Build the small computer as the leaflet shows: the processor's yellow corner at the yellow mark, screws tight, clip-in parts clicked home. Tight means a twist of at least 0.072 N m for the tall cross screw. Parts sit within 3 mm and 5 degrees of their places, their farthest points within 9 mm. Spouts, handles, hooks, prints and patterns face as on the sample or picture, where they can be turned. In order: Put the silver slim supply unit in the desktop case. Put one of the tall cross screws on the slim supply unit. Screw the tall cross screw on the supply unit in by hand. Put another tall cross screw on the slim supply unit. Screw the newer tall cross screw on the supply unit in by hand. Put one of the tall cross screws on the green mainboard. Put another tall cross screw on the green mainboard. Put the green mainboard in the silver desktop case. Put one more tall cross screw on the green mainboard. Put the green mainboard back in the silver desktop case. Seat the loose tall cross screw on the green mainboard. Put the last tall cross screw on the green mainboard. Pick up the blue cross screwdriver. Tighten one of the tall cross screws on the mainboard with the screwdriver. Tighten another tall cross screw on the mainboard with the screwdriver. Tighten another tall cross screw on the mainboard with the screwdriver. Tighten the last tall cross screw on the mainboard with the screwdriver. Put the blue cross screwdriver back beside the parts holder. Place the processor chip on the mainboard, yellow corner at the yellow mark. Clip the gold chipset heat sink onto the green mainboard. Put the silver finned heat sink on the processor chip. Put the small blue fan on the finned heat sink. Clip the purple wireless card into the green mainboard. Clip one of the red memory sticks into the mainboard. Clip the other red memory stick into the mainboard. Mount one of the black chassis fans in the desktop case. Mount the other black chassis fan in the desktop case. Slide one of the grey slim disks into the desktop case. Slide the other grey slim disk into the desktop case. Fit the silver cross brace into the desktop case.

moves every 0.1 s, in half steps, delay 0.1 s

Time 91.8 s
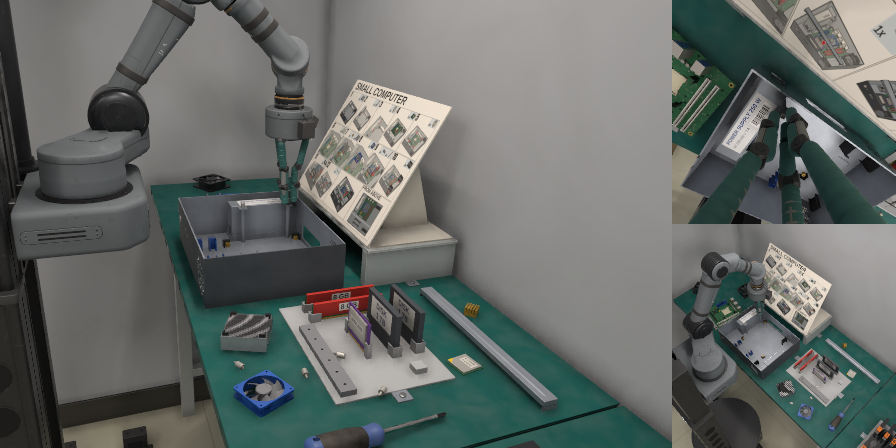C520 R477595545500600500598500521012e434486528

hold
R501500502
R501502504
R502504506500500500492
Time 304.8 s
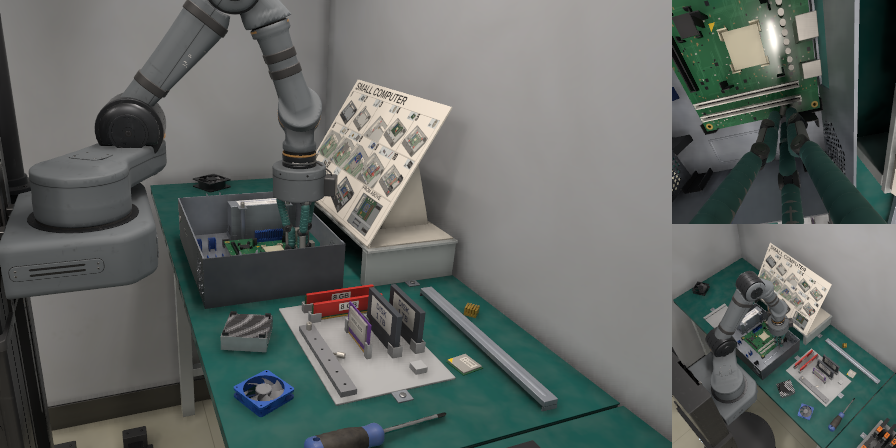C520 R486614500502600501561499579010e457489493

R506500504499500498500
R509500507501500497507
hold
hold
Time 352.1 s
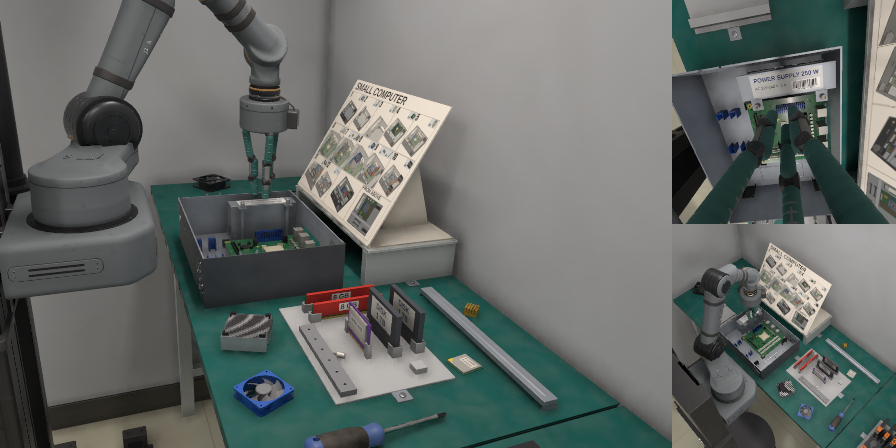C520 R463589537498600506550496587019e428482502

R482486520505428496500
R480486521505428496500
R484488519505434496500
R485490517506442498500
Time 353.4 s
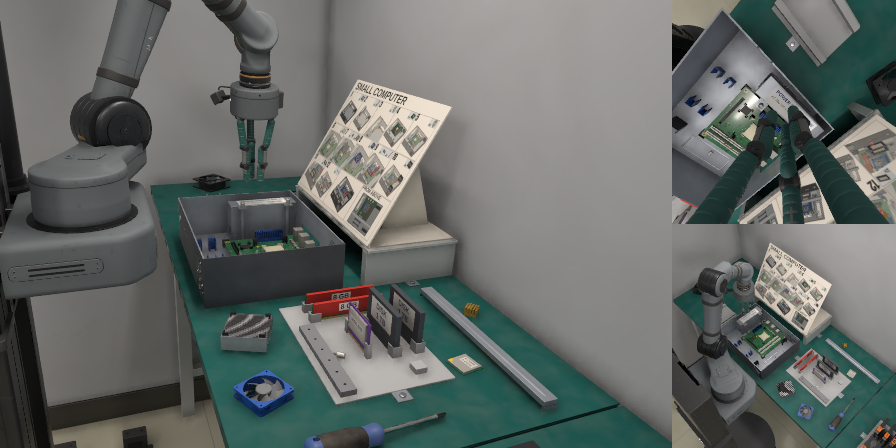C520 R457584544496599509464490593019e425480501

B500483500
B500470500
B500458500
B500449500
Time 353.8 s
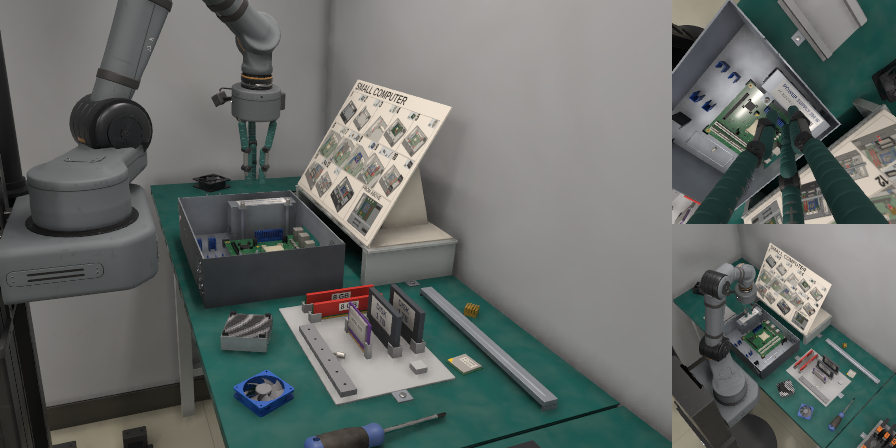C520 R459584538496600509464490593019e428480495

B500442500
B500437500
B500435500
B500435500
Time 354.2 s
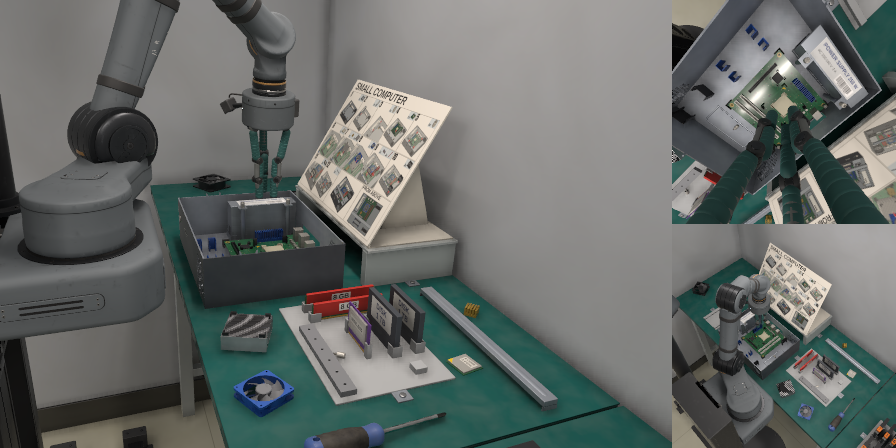C520 R469584516496600509464490593019e437480473

B500437500
R498500501 B500441501
B500448501
B500457500
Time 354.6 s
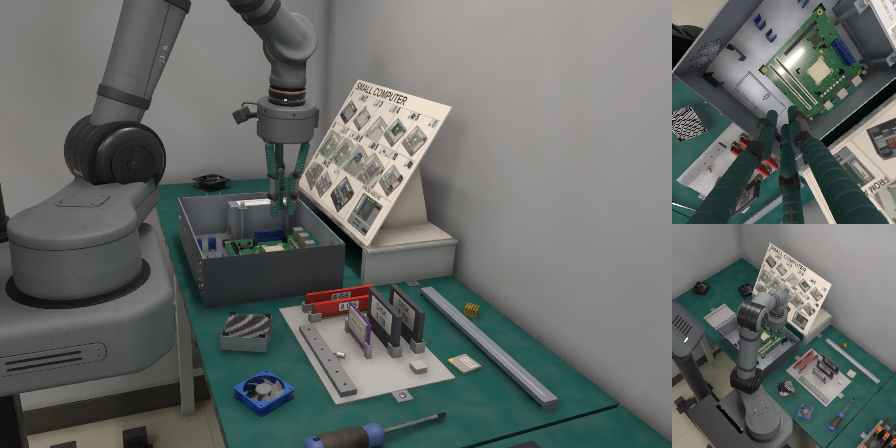C520 R479584490496599509464490593019e447480448

B500468500
B500480500
hold
hold
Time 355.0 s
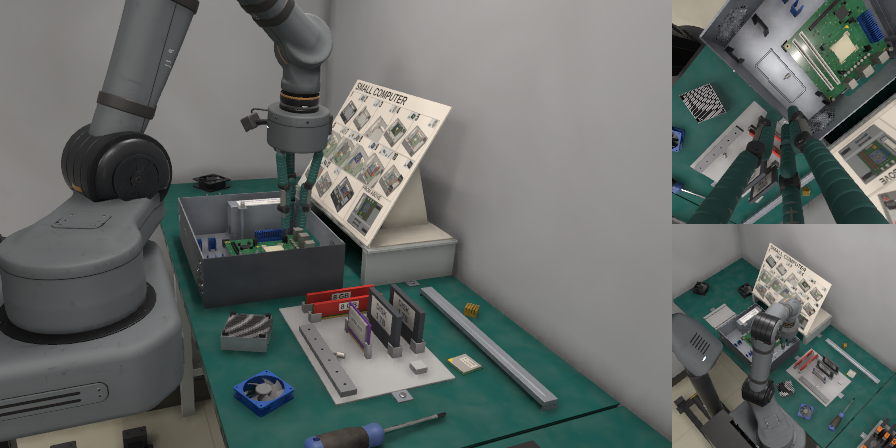C520 R484583476496599510464489593019e453480434

hold
hold
hold
hold
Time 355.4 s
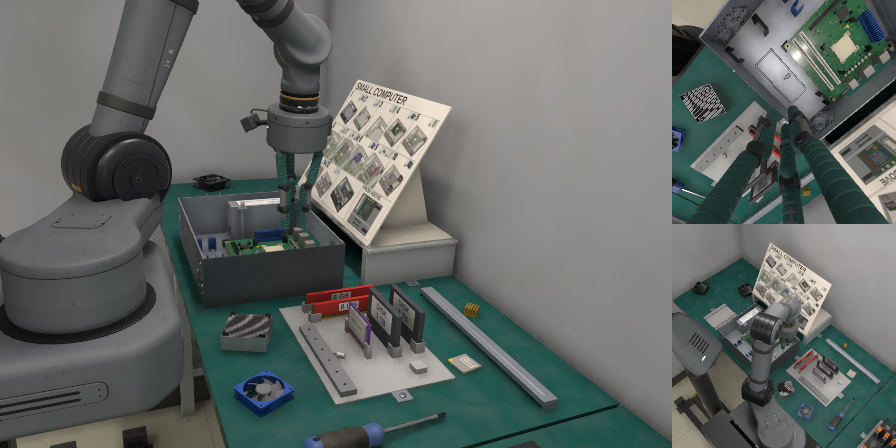C520 R484584477496599509464490593019e453480434

hold
R497504503502488499500
R494508507501474497500
R491514510503456497500
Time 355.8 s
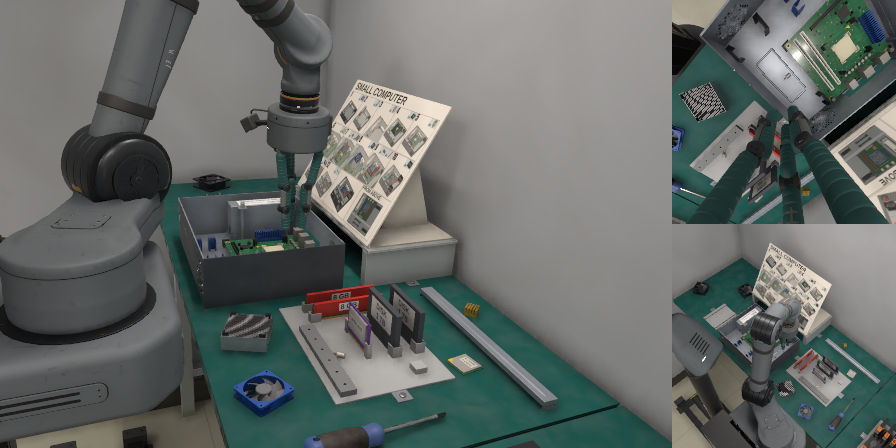C520 R484584477496599510461489591019e453480434

R489518515504444494500
R487522516506434493500
R483522517508428493500
R484524519507426491500
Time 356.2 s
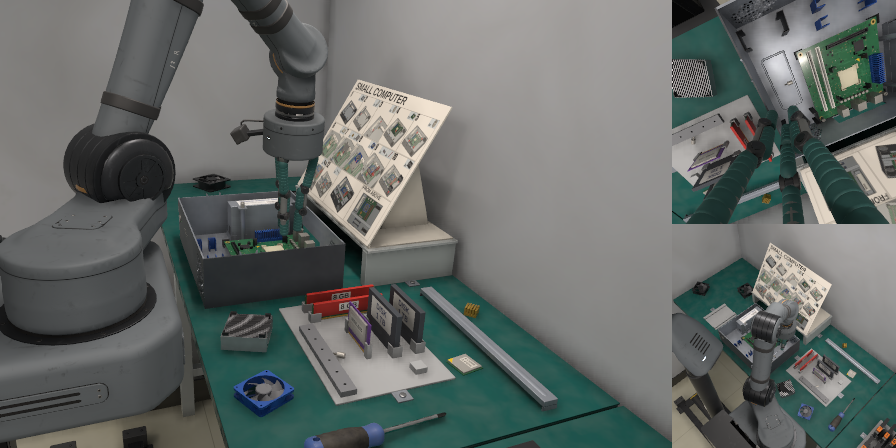C520 R482588480495599511428489569019e454480436

R486524519507424491500
R486524519507424491500
R485526517507426491500
R485528517507426491500
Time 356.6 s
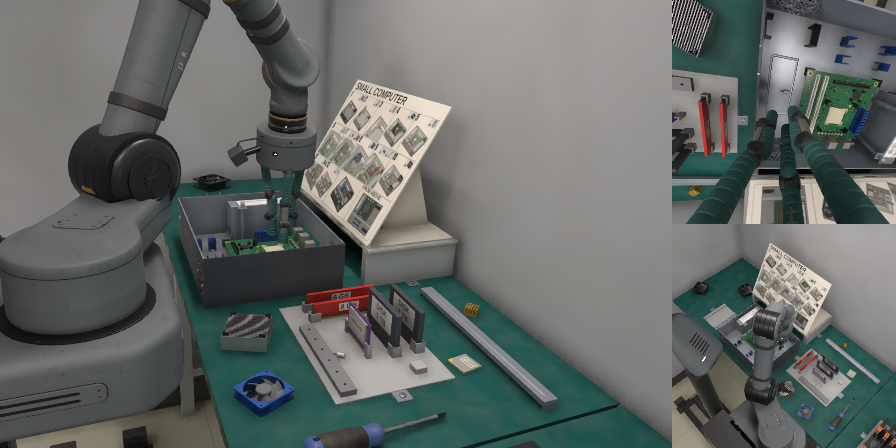C520 R478593484495599513402493520019e455481439

R487530516509426490500
R490534513509426490500
R491538510508426488500
R493538509506432489500
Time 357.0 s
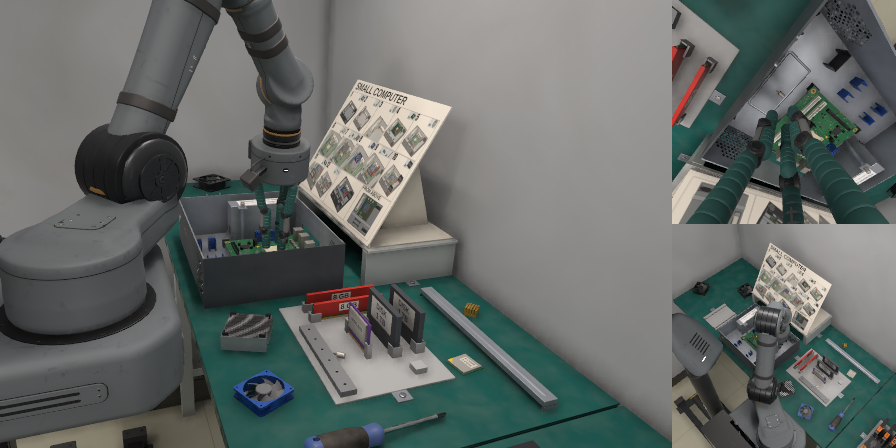C520 R476600487494599516406500465019e458483443

R494536507507440491500e512516523
R497530503506454493500e509514518
R498522501504470494500
R500512500501484497500
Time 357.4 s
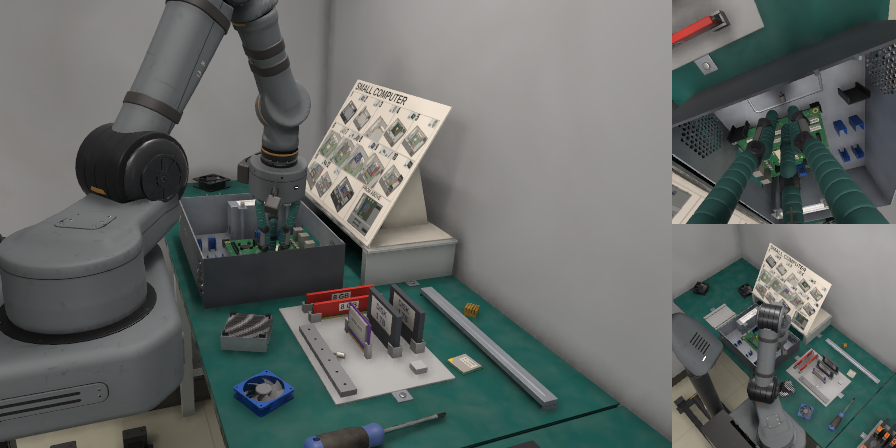C520 R474607489493598518430508429019e462486448

hold
hold
hold
hold
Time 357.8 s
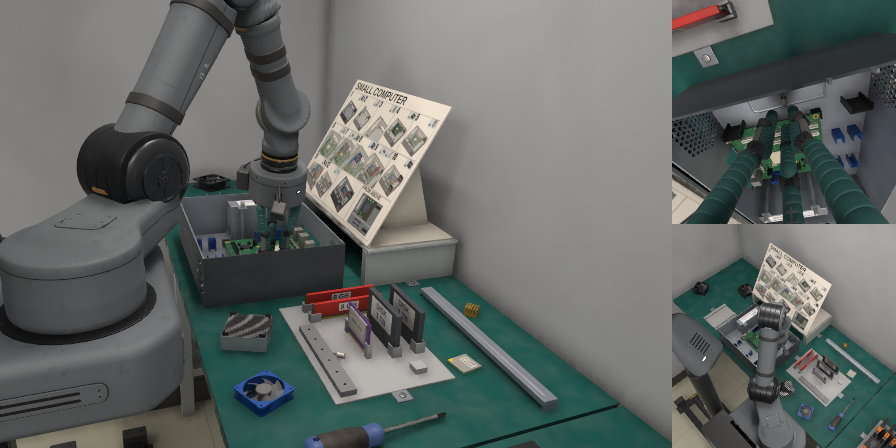C520 R474609489493598518436509424019e462487449

R499514496
R497526493501500497500
R497532493
R499530496
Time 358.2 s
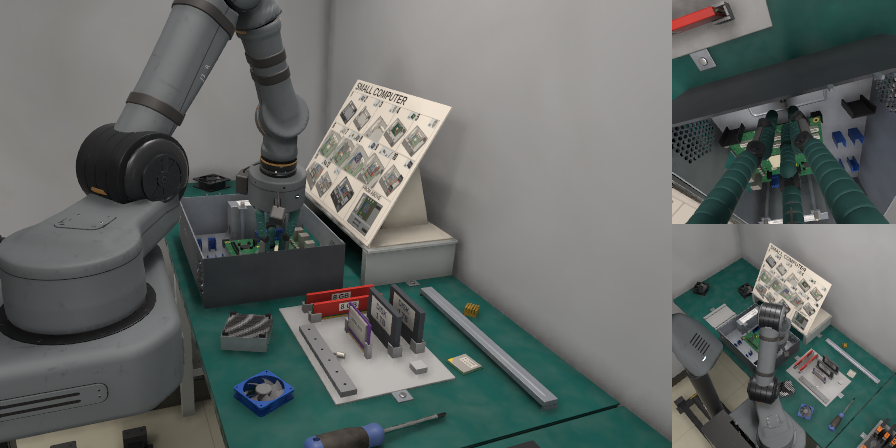C520 R474611488494598518436510424019e463488450

R501522497
R502514499
hold
R500502500
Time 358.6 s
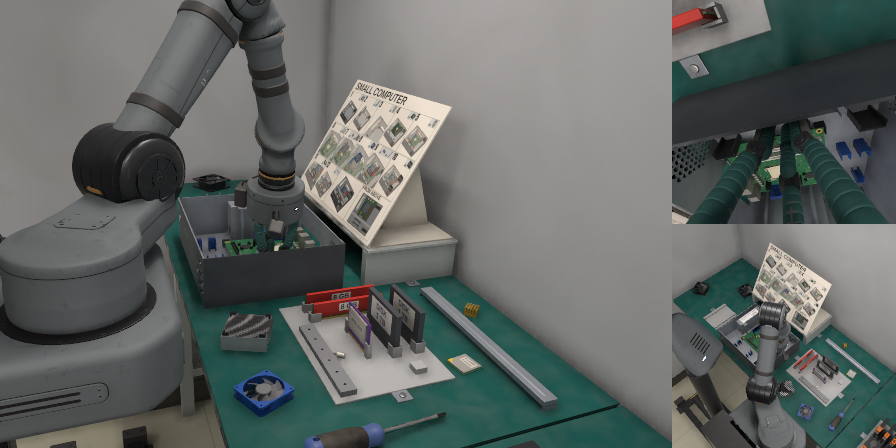C520 R474616487494598518436510424019e465491453

hold
hold
R499502503500500500491
R500500504
hold
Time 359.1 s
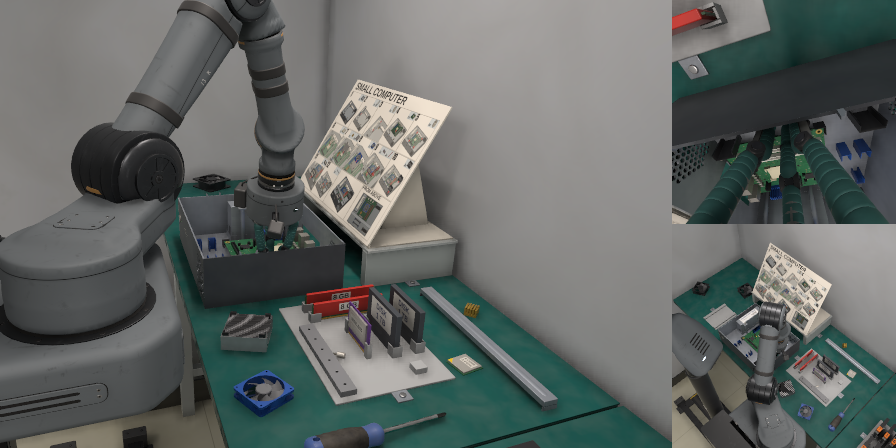C520 R474616487494598518436510424018e465491453

hold
hold
hold
hold
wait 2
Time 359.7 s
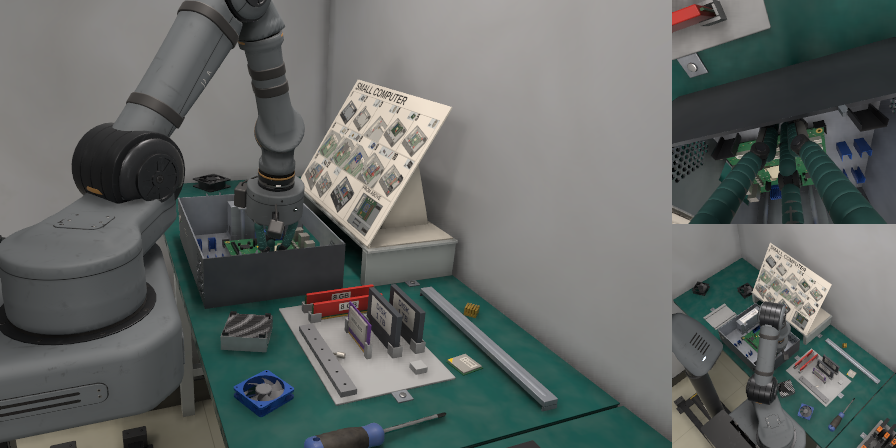C520 R474616488494598518436510424012e464491453

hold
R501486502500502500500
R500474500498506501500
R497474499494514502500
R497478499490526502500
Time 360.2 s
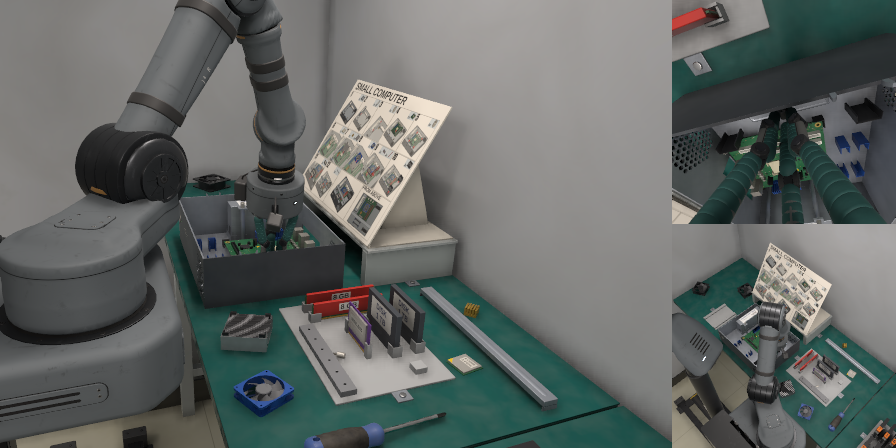C520 R474613488494598517433509426012e464489452

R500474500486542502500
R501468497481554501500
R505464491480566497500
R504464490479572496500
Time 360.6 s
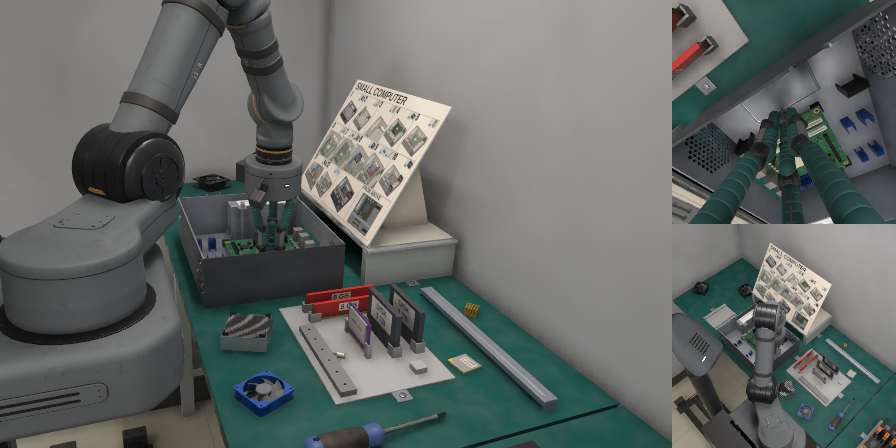C520 R474607487498600507413502451012e459487450

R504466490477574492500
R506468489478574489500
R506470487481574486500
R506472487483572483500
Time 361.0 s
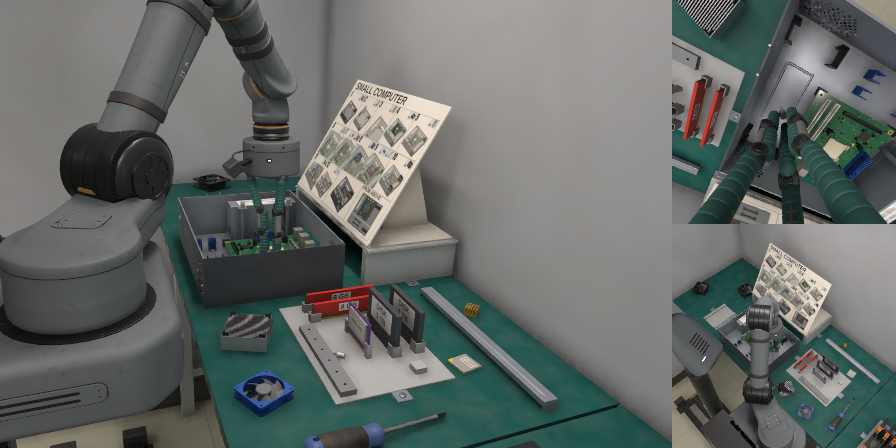C520 R475599485505600491400505503013e453487451

R507474484484572481500
R507476484483572479500
R509476484484570476500
R509478484486570471500
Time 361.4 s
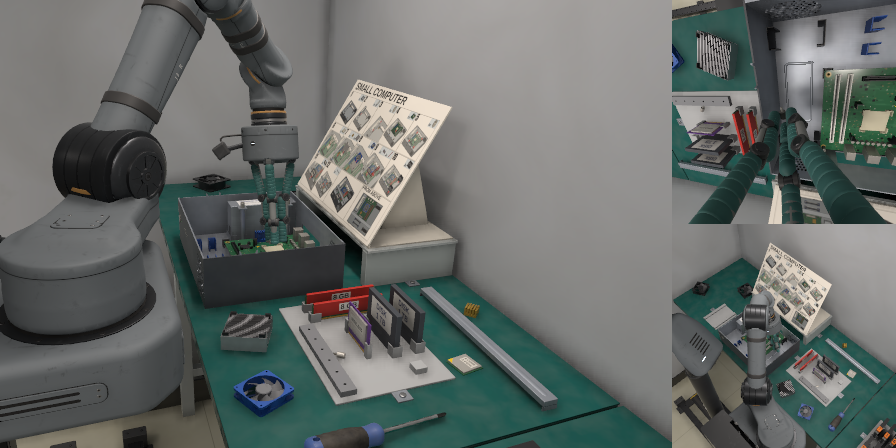C520 R477593482511596476417522552012e451489455

R510480481487568468500
R509482479488568466500
R511484478490566463500e487524522
R511486478489564461500
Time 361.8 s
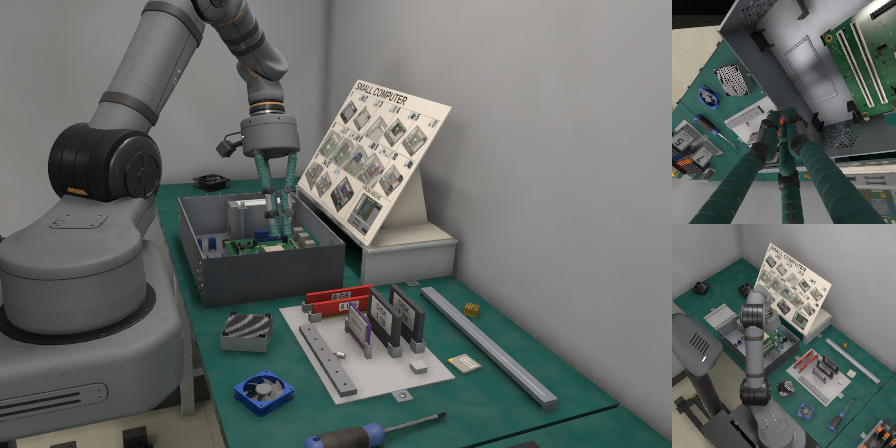C520 R479589478517590461460543581012e449492459

R509486479490564459500
R513490478493562455500
R514498477494560453500
R512506476494556453500
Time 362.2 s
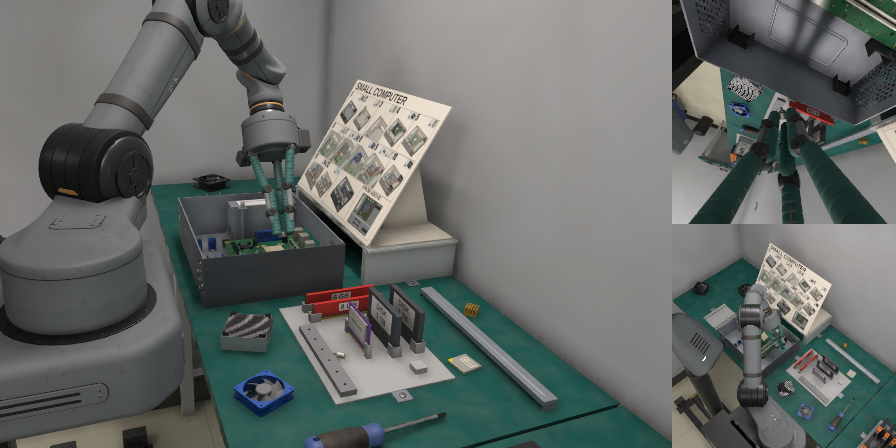C520 R482586473522582447515551585012e448497464

R508516482494552453500
R506522489495544457500
R502522495497532467500
R501516497499520477500
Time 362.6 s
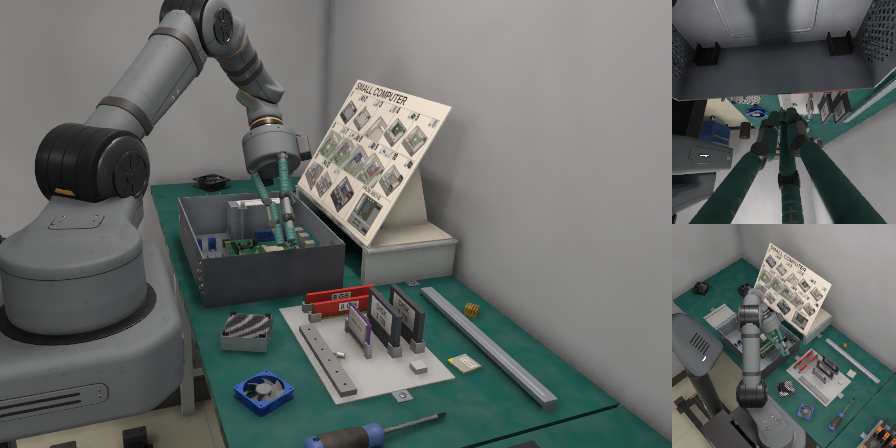C520 R484589470526572435559541570012e448505470

R499508498499510487500
hold
hold
hold
R501512508
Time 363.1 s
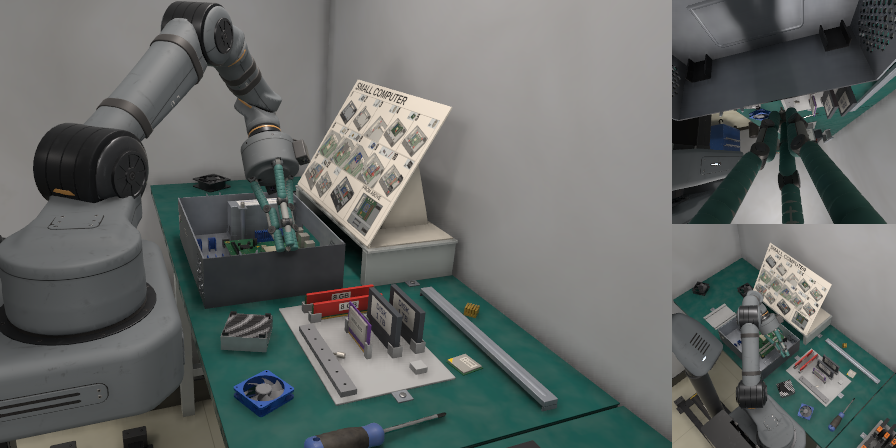C520 R484591470528569433567536565012e448508472

R503520514
R502514514
R498500512503500501500
R497494508510500504500
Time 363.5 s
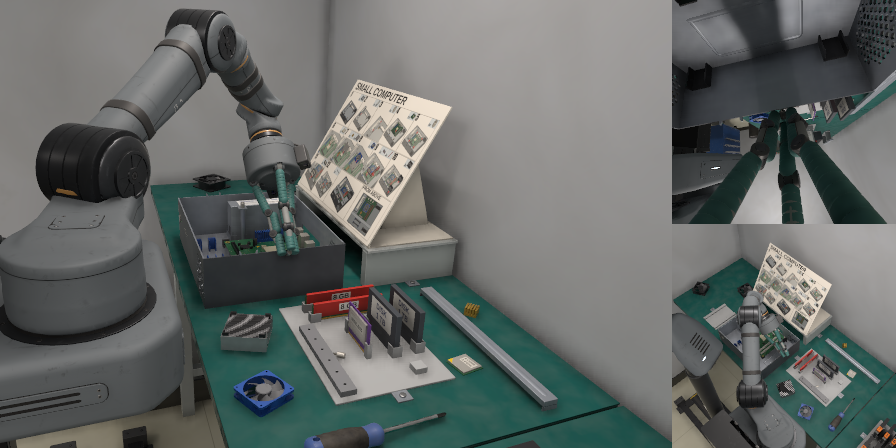C520 R484594472527569433567536565012e449511474

R498494505520500507500
R500494504536500514500
R498496505549500519500
R500498504556500521500
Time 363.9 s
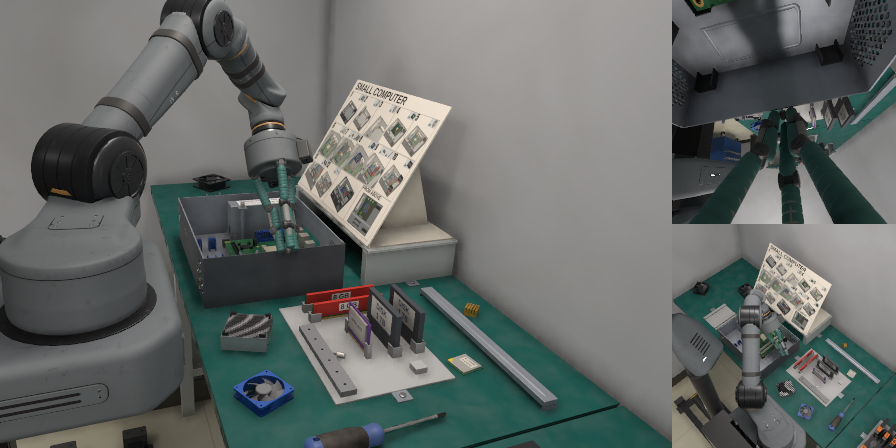C520 R484593473523580444565531570012e449503468

R499500507556500521500
R498498512543500517500
R499498509529500512500
R500500504516500507500
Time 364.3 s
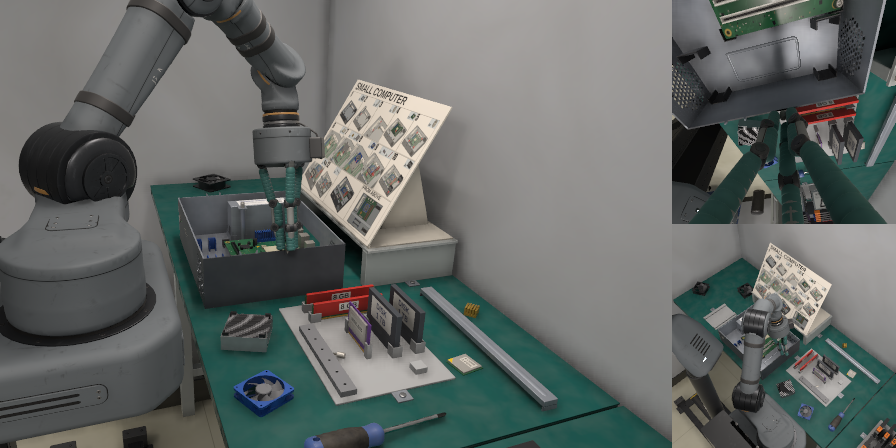C520 R483593473509597478561512578012e449489449

hold
hold
hold
hold
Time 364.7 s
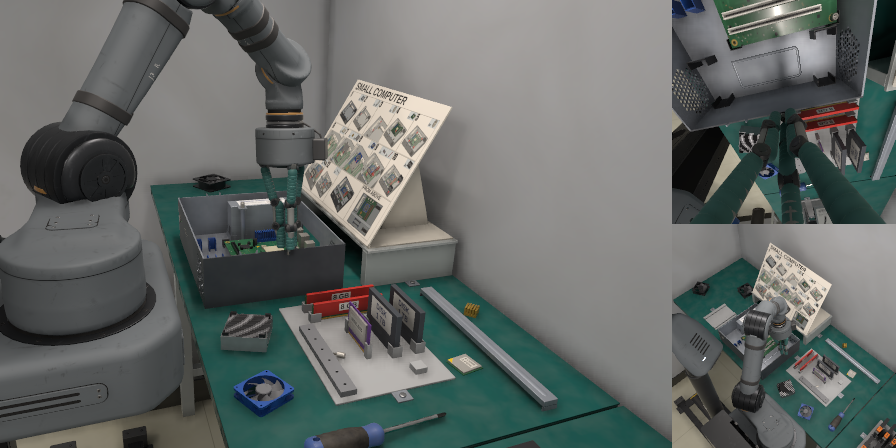C520 R483593474506599485561508579009e449488446

hold
hold
R500500500500500500497
hold
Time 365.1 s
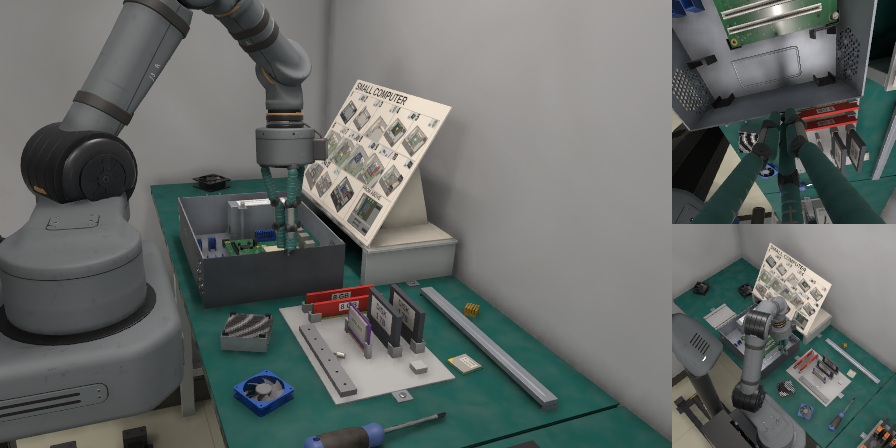C520 R483593474506599485561508579009e449488446

hold
hold
hold
hold
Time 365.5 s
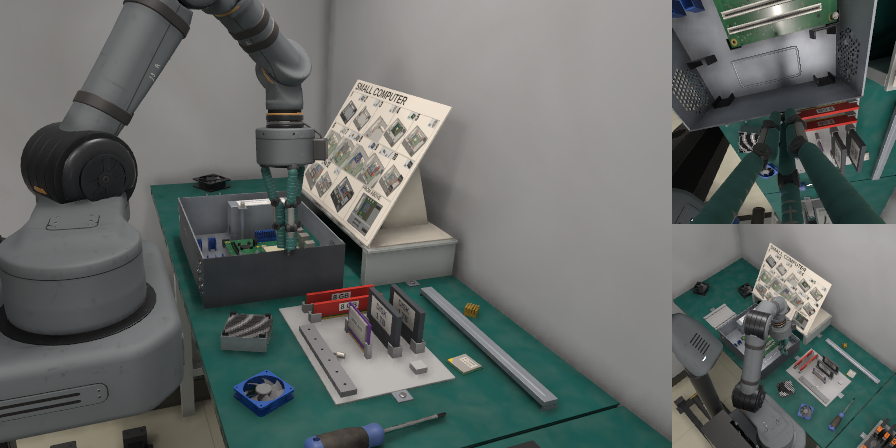C520 R483593474506599485561508579008e449488446

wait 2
R501494497
R502486495
R500480496
R500480500
R500486500
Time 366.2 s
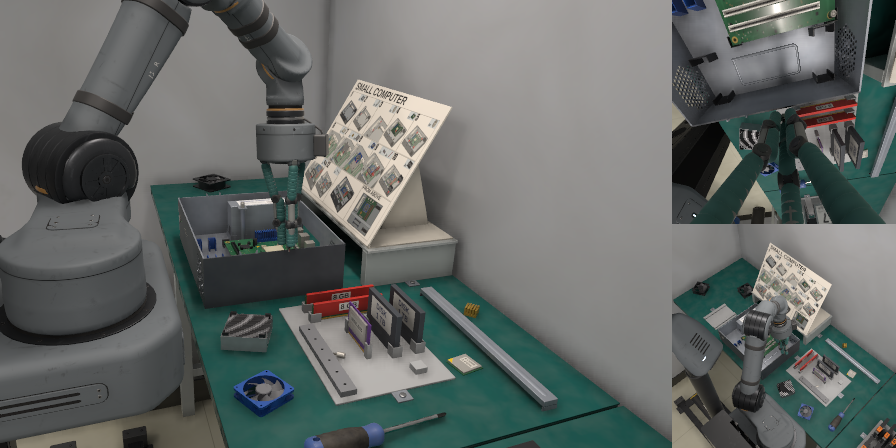C520 R483590473506599485561508579008e449487445

hold
hold
hold
R497486503
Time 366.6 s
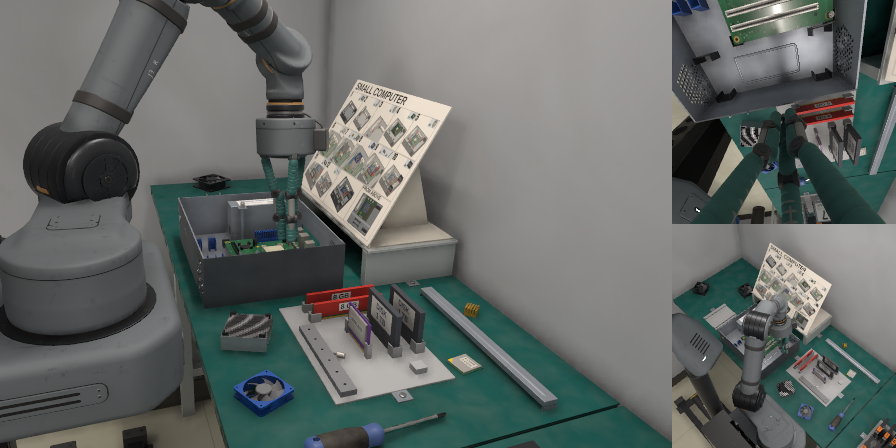C520 R483589473506599485561508579008e448486444

R492476507503500501500
R484482515
R474498521505500502500
R463520532506500504500
